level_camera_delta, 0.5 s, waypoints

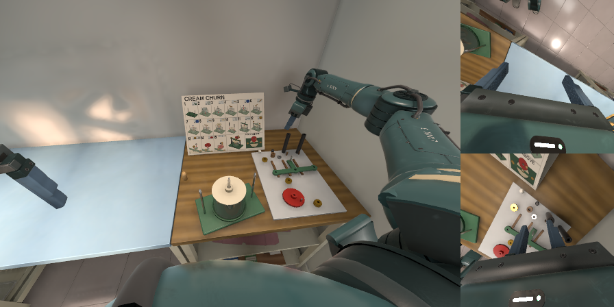R 271 364 619, -19 98 11, 57 2 82, 37. L -323 209 108, 0 100 0, -91 0 -42, 110. Base. Camera 1410, 0 66 75, 100 0 0

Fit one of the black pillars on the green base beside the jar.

R522536524501511498500 L500501500500500500500 B500500500
